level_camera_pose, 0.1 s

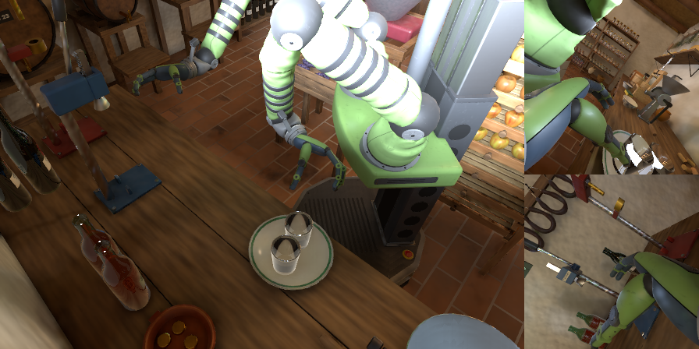R -311 576 867, -3 -4 -100, -100 -1 3, 113, tips 15 -23 143, 23 105 144, 6 105 144. L 128 688 592, -9 36 -93, -98 14 14, 94, tips 15 14 145, 23 -95 143, 6 -95 144. Camera 810, -1 74 68, 100 1 0
R422644467497496400400499503113t500500500i500500500m500500500 L532672398491536407402514514094t500500500i500500500m500500500

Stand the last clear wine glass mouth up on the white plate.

Rt500499500 L532671399492536407402514514094m500499500
